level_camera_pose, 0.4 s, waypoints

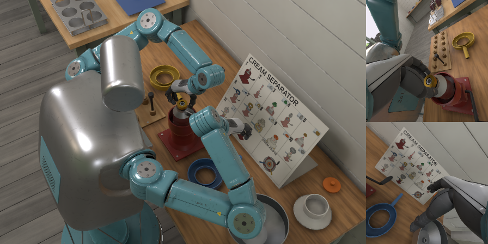R 135 1070 734, 0 100 0, 86 0 51, 96, tips 15 -12 123, 21 106 124, 4 106 125. L -11 1111 932, 0 100 0, 89 0 -46, 44, tips 15 -17 125, 22 -76 125, 4 -76 125. Base. Camera 1333, -1 80 61, 100 1 0
R534767433500600500586500551096t500500500i500500500m500500500 L497778483500600500589500454044t500500500i500500500m500500500 B500500500

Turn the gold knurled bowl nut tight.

R534767434 L497778483500600500595500531044
